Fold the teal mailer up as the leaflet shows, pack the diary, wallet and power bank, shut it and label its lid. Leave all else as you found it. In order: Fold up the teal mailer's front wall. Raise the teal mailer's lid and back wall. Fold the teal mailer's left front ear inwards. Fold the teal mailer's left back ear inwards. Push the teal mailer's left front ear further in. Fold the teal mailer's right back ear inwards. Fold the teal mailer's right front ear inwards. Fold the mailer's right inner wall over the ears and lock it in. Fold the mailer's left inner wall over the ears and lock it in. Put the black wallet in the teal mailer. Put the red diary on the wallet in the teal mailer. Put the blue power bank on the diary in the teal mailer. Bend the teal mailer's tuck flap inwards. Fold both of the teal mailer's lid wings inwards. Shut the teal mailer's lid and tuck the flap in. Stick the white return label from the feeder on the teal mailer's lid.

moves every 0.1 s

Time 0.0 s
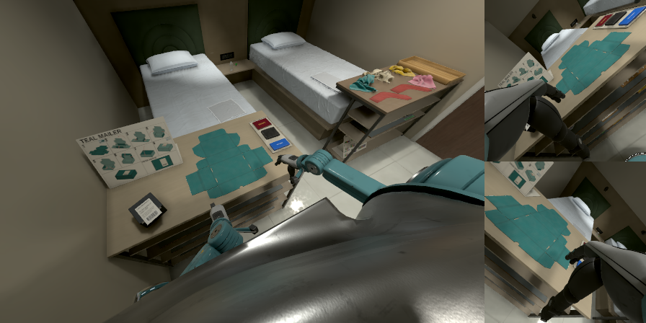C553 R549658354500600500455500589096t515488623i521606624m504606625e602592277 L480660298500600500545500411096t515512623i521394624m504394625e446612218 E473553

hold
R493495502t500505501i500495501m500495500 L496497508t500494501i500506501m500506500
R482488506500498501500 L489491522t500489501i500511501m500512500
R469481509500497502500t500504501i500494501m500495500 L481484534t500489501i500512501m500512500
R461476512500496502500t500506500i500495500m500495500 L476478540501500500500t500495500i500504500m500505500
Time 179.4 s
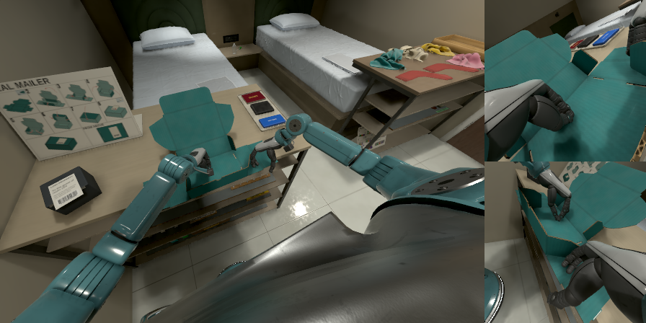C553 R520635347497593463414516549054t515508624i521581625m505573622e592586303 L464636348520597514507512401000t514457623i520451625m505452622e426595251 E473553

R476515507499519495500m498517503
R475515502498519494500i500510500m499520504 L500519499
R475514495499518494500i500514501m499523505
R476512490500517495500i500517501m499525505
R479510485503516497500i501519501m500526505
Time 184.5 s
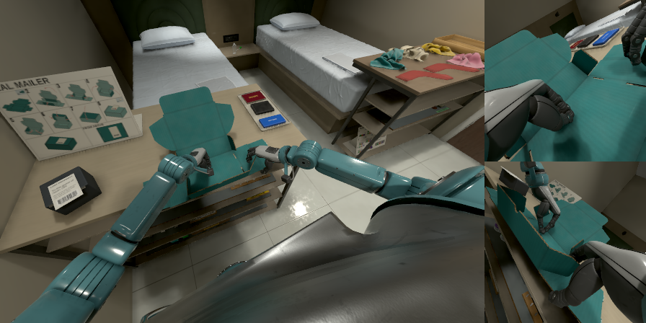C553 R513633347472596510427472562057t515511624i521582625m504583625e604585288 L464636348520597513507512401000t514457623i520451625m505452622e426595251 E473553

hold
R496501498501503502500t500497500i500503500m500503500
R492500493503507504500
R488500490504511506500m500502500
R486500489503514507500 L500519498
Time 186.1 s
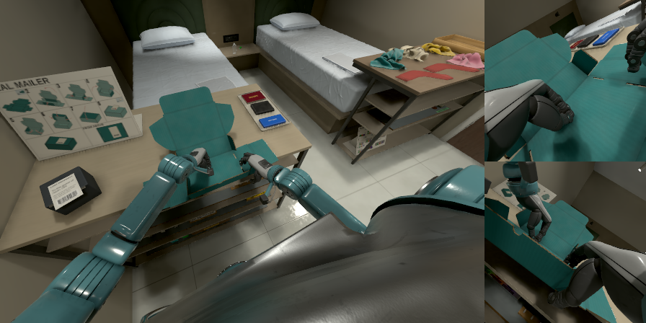C553 R505630338465590526456460580061t515509624i521585625m504585625e585605257 L464636348520597513507512401000t514457623i520451625m505453622e426595251 E473553

R506479500t500503500i500498500m500498500
R508473501t500507500i500496500m500497500
R513475504500496498500t500498500i500499500
R519482509499490496500i500501500
R524490512498485494500i500501500
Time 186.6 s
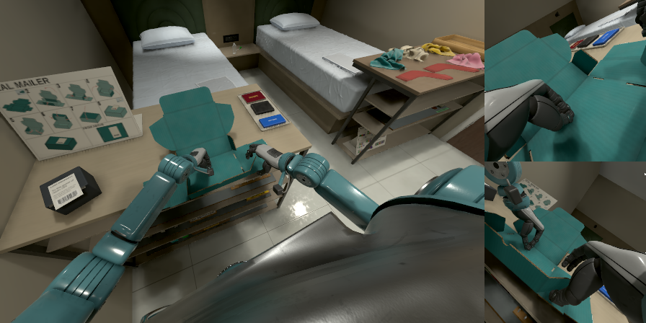C553 R512619339466591522447462576054t515513624i521582625m504582625e595600265 L464636348520597513507512401000t514457623i520451625m505453622e426595251 E473553

R526495513498483493500
R526498513499482493500
R525500513499483494500
R520507512498486495500
R513518509498489496500
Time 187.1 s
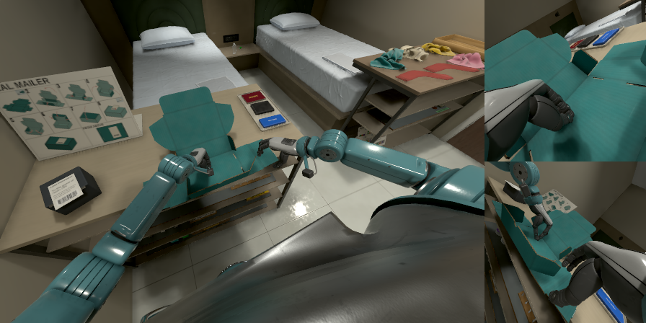C553 R524619344471595511424470558055t515512624i521582625m504582625e615572285 L464636348520597513507512401000t514457623i520451625m505452622e426595251 E473553

R506525507499493497500
R502529505
R499530504500498499500
R498529503
R497522502 L500518498
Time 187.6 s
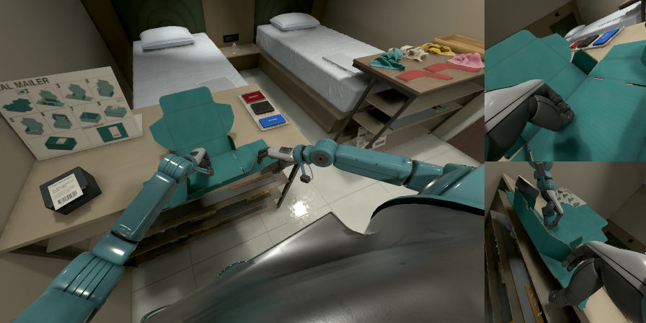C553 R525633345473596510420472553055t515512624i521582625m504582625e613573289 L464636348520597513507512401000t514457623i520451625m505452622e426595251 E473553

R498512501
hold
R500501502
hold
R498501502t500497500i500503500m500502500
R490499505498500499500t500496500i500504500m500503500
R481498506496502499500i500503500m500503500
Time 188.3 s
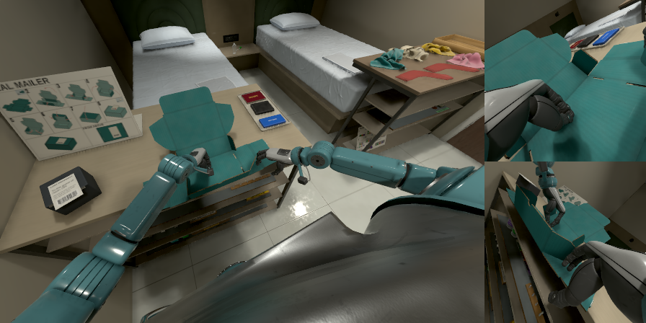C553 R523635346474596509420473553059t515510624i521584626m504584625e611576289 L464636348520597513507512401000t514456623i520451625m505452622e426595251 E473553

R474498504496507501500
R472498500497513503500
R474498495498517504500
R478498490499518505500
R483499486502518507500
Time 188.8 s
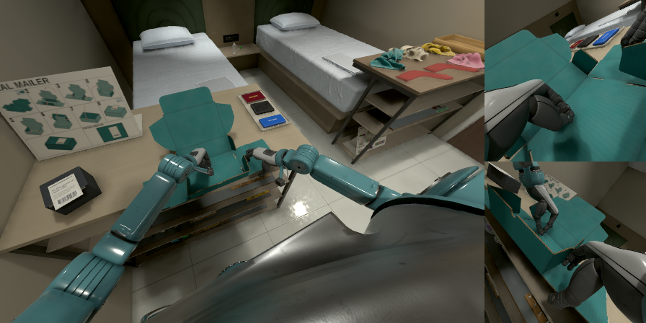C553 R511633344471595509433473569062t515508624i521585626m504585625e598595279 L464636348520597513507512401000t514457623i520451625m505453622e426595251 E473553

R487499485505516508500
R491500487506513507500
R493500491506510505500
R496501496
R498501499501502501500
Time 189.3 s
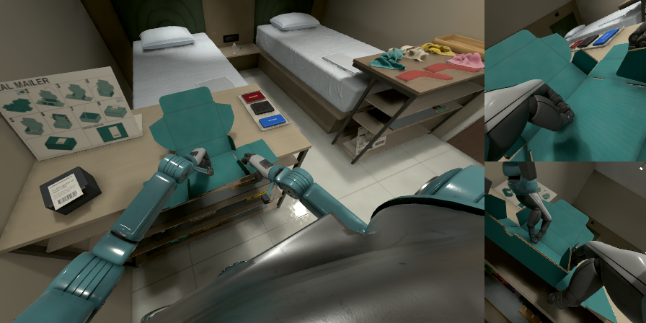C553 R505632338464590525456460580062t515508624i521585625m504585625e586605258 L464636348520597513507512401000t514456623i520451625m505453622e426595251 E473553

hold
hold
hold
R498501500t500506500i500496500m500495500
R496501499
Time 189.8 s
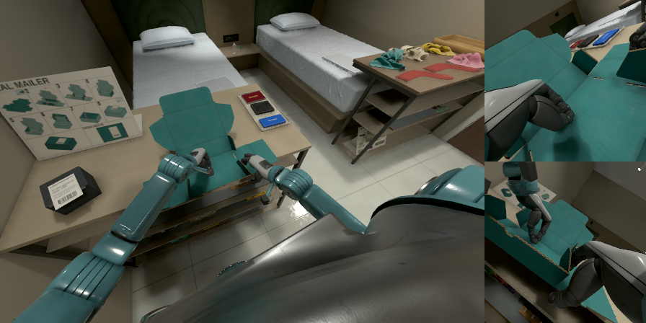C553 R505632338464590525456460580060t515509624i521585626m504584625e585605257 L464636348520597513507512401000t514456623i520451625m505453622e426595251 E473553

R495500498499500499500i500495500m500495500
R496500498499501499500t500504500i500495500m500495500
R496500498t500504500m500495500
R496500497499501500500t500504500i500495500m500495500
R496500497t500504500i501495500m500495500
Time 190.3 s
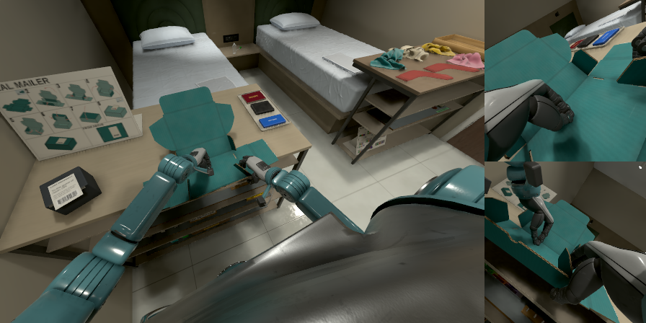C553 R503631336465590525457461582045t515517624i521579626m504575625e582606255 L464636348520597513507512401000t514456623i520451625m505453622e426595251 E473553

R496500497499500499500t500504500i501495500m500495500
R495500498499500499500t500504500i501500500m500495500
R495500498499501499500t500504500i500501500m500495500
R496500498t500504500m500495500
R496500498499501500500t500504500m500495500
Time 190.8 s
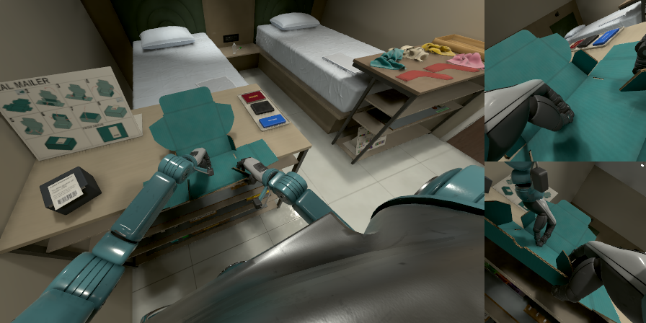C553 R501631334467591524458462582035t515523624i521578626m504567625e579607253 L464636348520597513507512401000t514456623i520451625m505453622e426595251 E473553

R495500498t500504500m500495500
R495500498499500500500t500504500m500495500
R496500498499500499500t500504500m500495500
R496500497499501499500t500504500m500500499
R495500497t500504500m500500499
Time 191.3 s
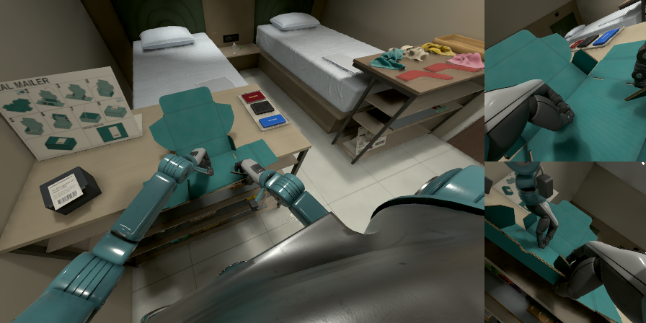C553 R498630331467592524459464583027t515529624i521578626m504563625e576608251 L464636348520597513507512401000t514456623i520451625m505453622e426595251 E473553

R496500498499501499500t500504500
R498500500t500504500
R498500501499500500500t500504500
R498501502497499499500t500502499i500497499
R498501504496499498500t501506498i500494499m500497499
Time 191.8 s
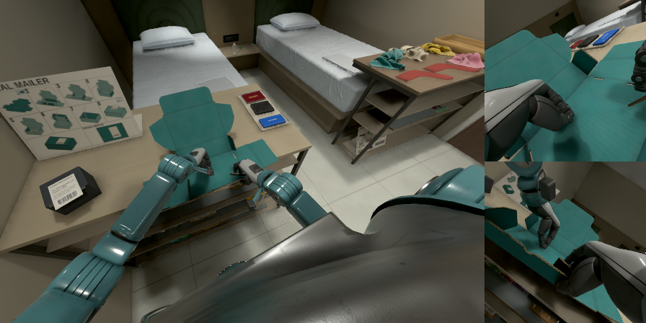C553 R497630331469593521458467584023t515532624i521576625m504564625e575609251 L464636348520597513507512401000t514456623i520451625m505453622e426595251 E473553

R498500505495499497500t501511496i500491499m501495498
R498500505495499497500t501511496i500493499m501495498
R498500505495499497500i500494499m500494498
R499500505495499497500t501502500i499500500m500496499
R499500505495499497500t501502500i500501500m500496499
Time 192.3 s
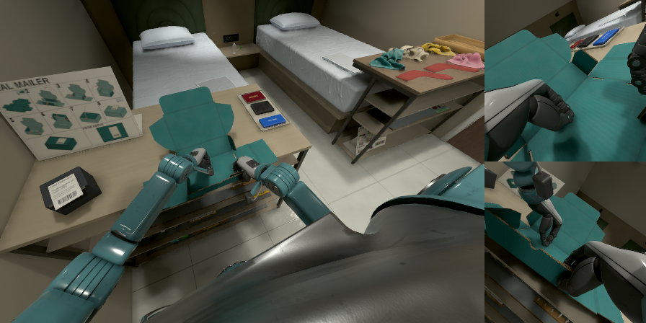C553 R497630332474596512455477586011t515538622i521568624m504560624e573610258 L464636348520597513507512401000t514456623i520451625m505453622e426595251 E473553

R498500506495499497500t501499501i500503501m500499500
R498500506494499497500t500501500i500501501m500498500
R498501505494499497500t500502500
R498501505495499497500i500499500
R498501505495499497500t500504499
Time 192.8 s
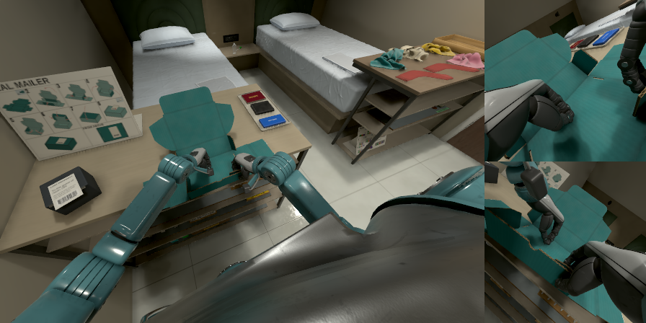C553 R496629334479598503452487587013t516536624i521570625m504559625e570610266 L464636348520597513507512401000t514456623i520451625m505453622e426595251 E473553

R498501505494499497500t501505499i500499500
R498501506494499497500i500498499m500497499
R498501506495499497500
R498501505496499498500t500506498
R498501504497500499500t500508498i500498500m500497499
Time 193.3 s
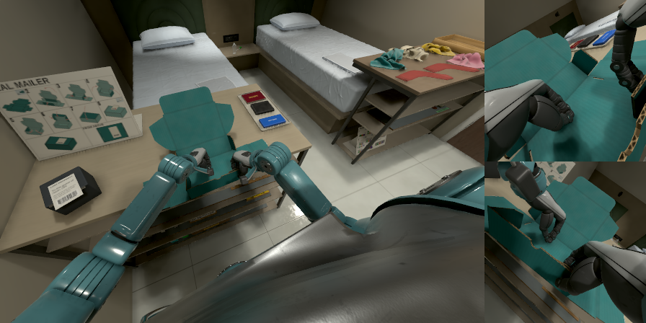C553 R496629335483598495450496587010t516538624i521568624m504558625e567610272 L464636348520597513507512401000t514456623i520451625m505453622e426595251 E473553

R499501503t501509497i500497500m500496499
Rt501509497
R499501502500500500500t501511496i500497499m500496498
hold
Rt501511496i500497499m500495498
hold
hold
Rm501495498
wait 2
